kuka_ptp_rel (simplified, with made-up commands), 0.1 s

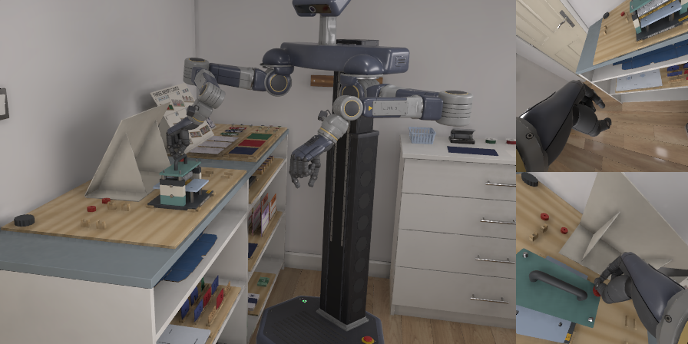R joints 30 96 -98 96 62 -99 120, 521 -181 138, 2 0 -100, 58 -81 1, 0, tips 24 49 117, 16 57 124, 6 44 67, -10 40 59, -21 39 54. L joints 97 88 -91 124 82 -54 9, 388 299 143, 0 0 -100, -94 34 1, 12, tips 15 -28 124, 15 -66 126, 6 -44 74, -10 -40 66, -22 -39 59. Torso joints 589. Base. Camera 1334 1346 569, -58 -77 -27, -80 60 1

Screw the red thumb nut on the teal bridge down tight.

R: GRIP(23.1)
R: SET_thumb({thumb_x -1.5, thumb_y -4.6, thumb_z 1.0})
R: SET_index({index_x 0.0, index_y 1.4, index_z 0.9})
L: GRIP(12.4)
